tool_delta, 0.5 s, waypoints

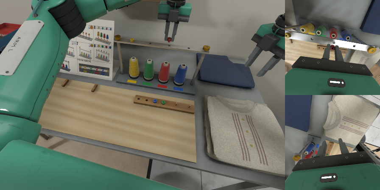R 380 283 357, 0 100 0, 29 0 -96, 42. L 115 274 541, -1 100 0, 98 1 -21, 16. Base. Head 15 50. Camera 538, 1 77 64, 100 -1 0

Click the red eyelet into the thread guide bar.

R499500500 L507504507500501500484 B500500500 E499500
